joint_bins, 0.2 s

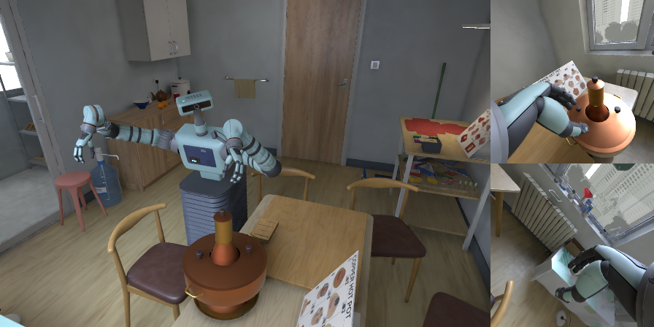R joints 110 72 -52 82 117 -113 71, 620 -279 1132, 0 0 -100, 100 1 0, 41, tips 13 12 104, 18 66 106, 3 66 105. L joints 80 74 -11 97 103 -141 142, 595 402 1151, 49 -23 -84, -47 -88 -3, 38, tips 13 -14 105, 17 -65 105, 3 -65 106. Torso joints 139. Base. Camera 1478 842 1658, -84 -35 -42, -38 92 -1

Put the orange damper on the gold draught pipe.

127 127 128 127 127 128 127 131 128 128 128 128 128 128 128 128 128 123 163 115 159 155 145 148 122 128 128 128 128 128 128 128 128 128 128 128 128 128
